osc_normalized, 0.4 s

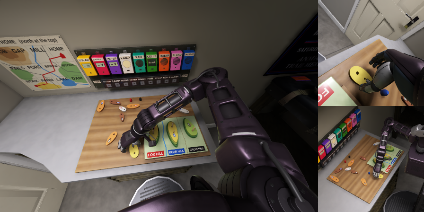R 326 49 51, -1 0 -100, -4 100 0, 55, tips 12 6 105, 18 73 105, 3 73 105, -11 74 102, -23 75 92. Base. Head -17 50. Camera 125 -24 559, 61 -19 -77, -29 -96 0

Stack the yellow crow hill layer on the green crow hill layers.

[-0.007, -0.001, -0.126, 0.000, 0.000, 0.000, -0.36, 0.000, 0.000, 0.000, 0.000, 0.000, 0.000, 0.000, 0.000, 0.000, 0.000, 0.000, 0.000, 0.000, 0.000, 0.000, 0.000, 0.000, 0.000, 0.000, 0.000]
